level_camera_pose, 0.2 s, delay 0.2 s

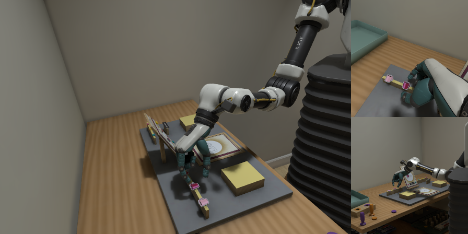R 20 399 424, 12 91 -40, -95 -2 -33, 21, tips 15 21 124, 15 72 125, 6 43 74, -10 40 66, -21 39 59. Base. Camera 484, -4 46 89, 100 9 0
R505600356512591460405498467021t500500500i500500500m500500500r500500500l500500500 B500500500

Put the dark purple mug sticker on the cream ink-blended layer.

R504602355512591460405498468022
